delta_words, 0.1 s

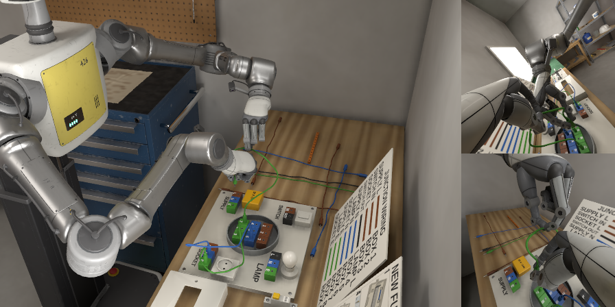R -8 785 1048, -16 91 39, 96 4 29, 0, tips 17 40 133, 18 60 135, 7 48 68, -11 45 60. L 34 704 1066, -4 94 -34, 13 35 93, 0, tips 19 -47 123, 21 -58 125, 7 -49 68, -11 -47 60. Base. Camera 966, -2 56 83, 100 3 0

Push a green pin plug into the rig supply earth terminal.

R left 6 down 6 away 32 tipnear 1 tipright 1t504535482i507465480m500499500r500501500 L left 7 down 19 away 48 tipaway 0t502484492i501516491m500501500r500501500 B500500500
